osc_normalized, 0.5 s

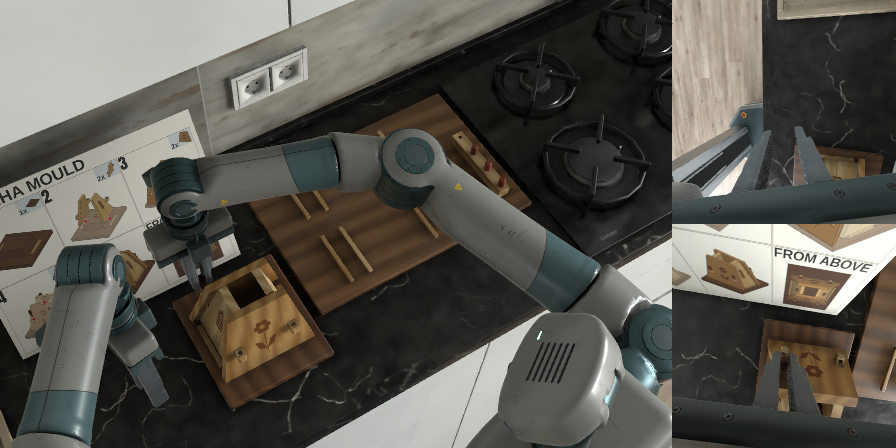R 651 150 129, 0 0 -100, -17 -99 0, 11. L 508 332 206, -24 1 -97, 97 0 -24, 33. Base. Camera -41 471 1430, 40 -36 -84, -66 -75 1

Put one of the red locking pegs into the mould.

[-0.001, -0.006, -0.022, 0.000, 0.000, 0.000, 1.00, 0.000, 0.000, 0.000, 0.000, 0.000, 0.000, 0.49, 0.000, 0.000, 0.000]
